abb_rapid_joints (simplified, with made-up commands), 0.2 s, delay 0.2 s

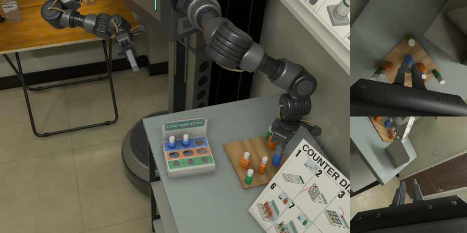R joints 62 8 -105 132 15 -54 -19, 306 182 1042, 27 93 -26, 35 16 92, 17. L joints 118 54 94 95 61 13 43, 99 746 957, 0 0 -100, 97 26 0, 17. Torso joints 769. Base. Camera 898 1197 1964, -43 -55 -71, -80 60 2
T_ROB_R: MoveAbsJ [61.9,7.6,-105.3,131.6,15.4,-54.3,-18.8], v10, fine, tool0;
T_ROB_R: g_MoveTo 16.8;
T_ROB_L: MoveAbsJ [118.0,54.1,94.4,95.5,60.9,13.4,42.6], v10, fine, tool0;
T_ROB_L: g_MoveTo 16.6;
Set_torso [768.9];
Set_base [0.0,0.0,0.0];

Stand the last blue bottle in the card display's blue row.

T_ROB_R: MoveAbsJ [62.1,7.5,-105.3,131.4,15.2,-54.1,-18.4], v10, fine, tool0;
T_ROB_L: MoveAbsJ [121.9,44.5,83.4,103.7,68.2,17.5,38.7], v300, fine, tool0;
T_ROB_L: g_MoveTo 12.6;
Set_base [-0.1,0.0,0.0];
